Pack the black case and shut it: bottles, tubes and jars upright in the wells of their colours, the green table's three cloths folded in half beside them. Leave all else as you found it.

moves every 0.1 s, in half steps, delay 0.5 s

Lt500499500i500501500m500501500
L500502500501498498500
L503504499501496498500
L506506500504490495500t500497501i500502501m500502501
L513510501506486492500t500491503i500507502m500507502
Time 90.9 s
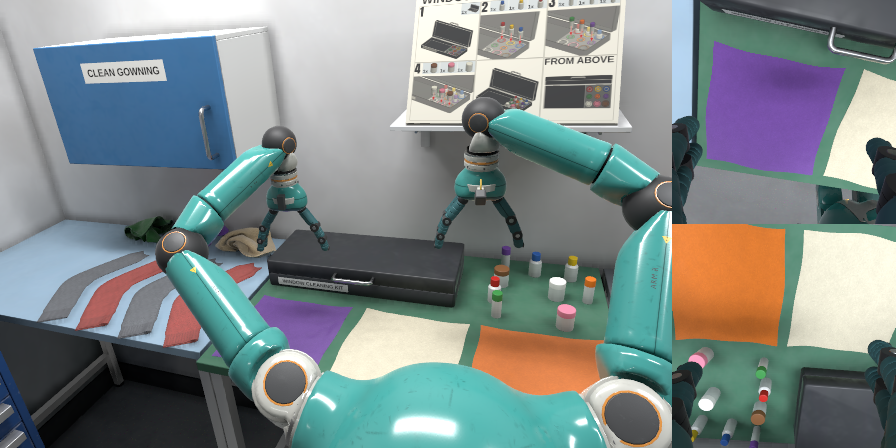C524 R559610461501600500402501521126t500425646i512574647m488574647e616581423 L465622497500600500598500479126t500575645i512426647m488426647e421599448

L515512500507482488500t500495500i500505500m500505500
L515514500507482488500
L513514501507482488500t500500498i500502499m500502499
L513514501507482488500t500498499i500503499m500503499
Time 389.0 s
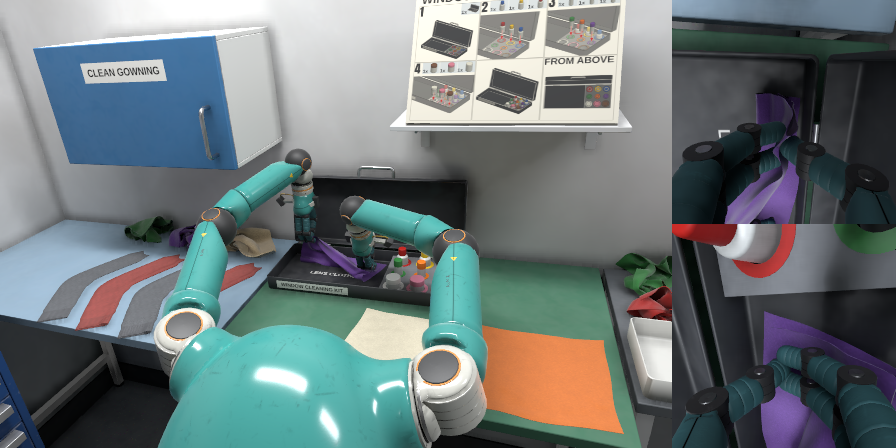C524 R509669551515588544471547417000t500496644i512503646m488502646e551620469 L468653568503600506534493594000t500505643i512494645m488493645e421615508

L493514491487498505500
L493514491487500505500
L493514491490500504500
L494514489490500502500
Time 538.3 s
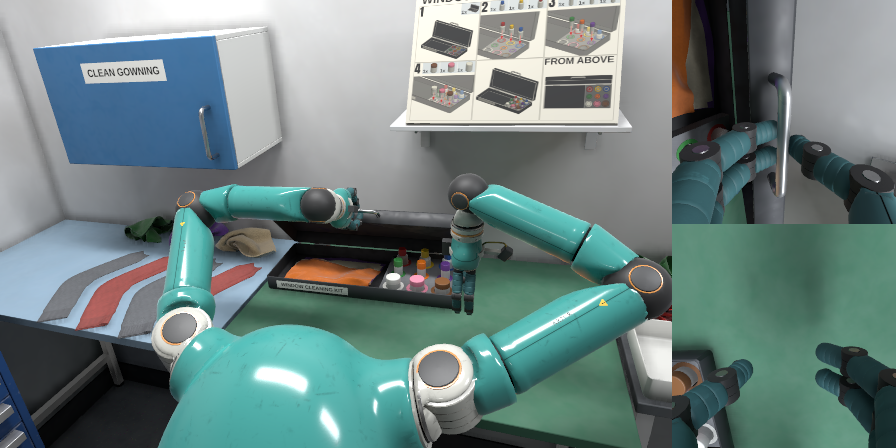C524 R554642460503600508467509406049t500466646i512533647m488533647e604607407 L502617528531543585514410541004t500510645i512489647m488489647e413601503

L496502494
L495504491497500501500
L494506489497500501500
L493510486495498502500
L492514483493498501500
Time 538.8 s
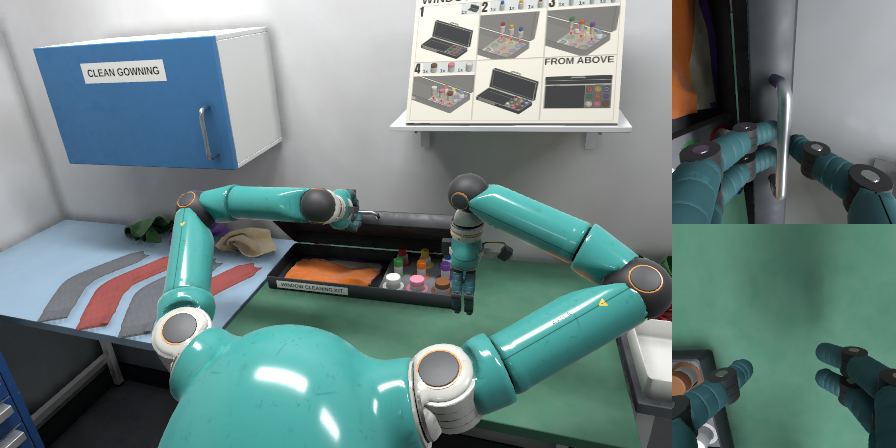C524 R554642460503600508467509406049t500466646i512533647m488533647e604607407 L501618528531544584515410541003t500510645i512490647m488489646e413601503

L491518481492500503500
L489522480492500503500
L490524478492500503500
L490524478492500503500
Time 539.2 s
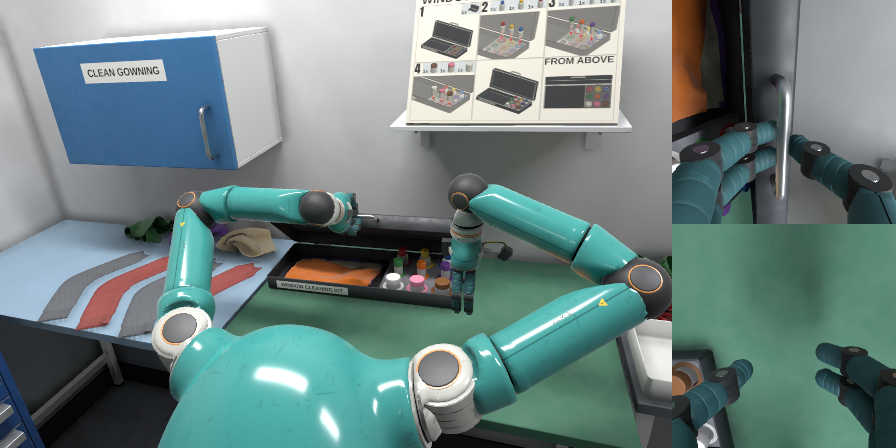C524 R554642460503600508467509406049t500466646i512533647m488533647e604607407 L500620525530547583516412544003t500510645i512490647m488489646e413601503

L489524480490500502500
L491524481490500502500
L491526481492500503500
L491526481492500503500
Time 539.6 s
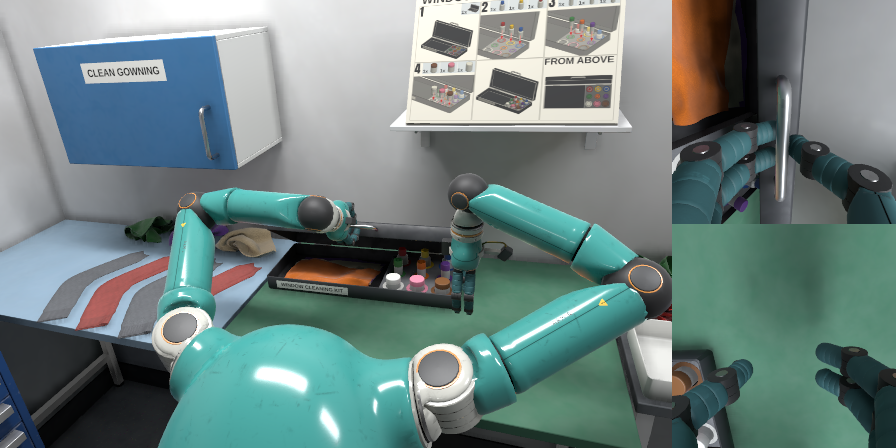C524 R554642460503600508467509406049t500466646i512533647m488533647e604607407 L499625521529551581517414548002t500509645i512490647m488489646e413602503

L491526481492500503500e502502501
L491526481492500503500e502502501
L493528482491500505500e504502502
L493528482490500504500
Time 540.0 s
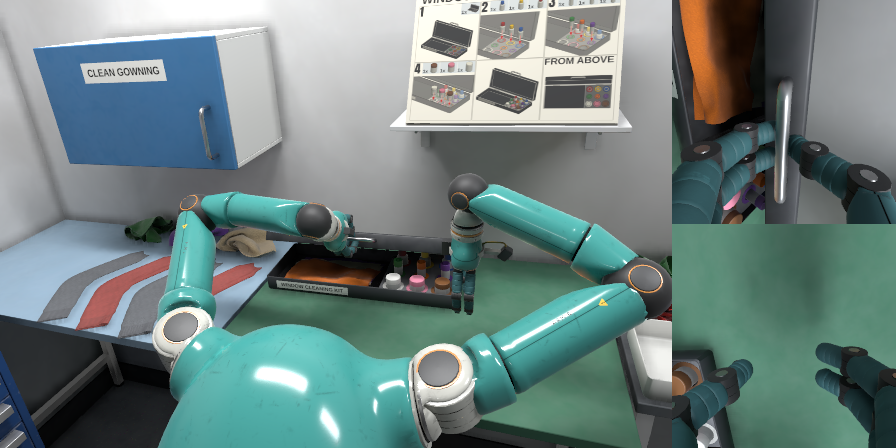C524 R554642460503600508467509406049t500466646i512533647m488533647e604607407 L497633517528557577519418554001t500509645i512491646m488489646e413604504

L492526483490500502500
L493524486492500503500
L495522487494500504500
L495522487495500502500
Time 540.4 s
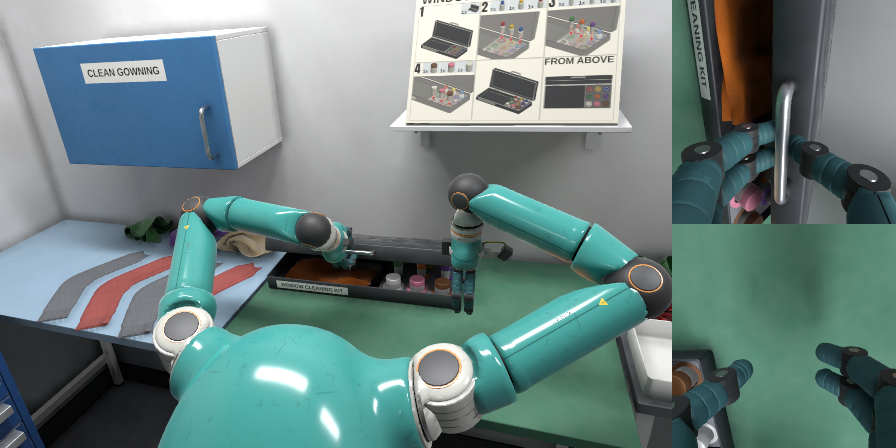C524 R554642461503600508467509406049t500466646i512533647m488533647e604607407 L496640514526562574521422559001t500509645i512491646m488490646e414605505

L495520487495500502500
L495518487
L496516490497500501500
L496514490
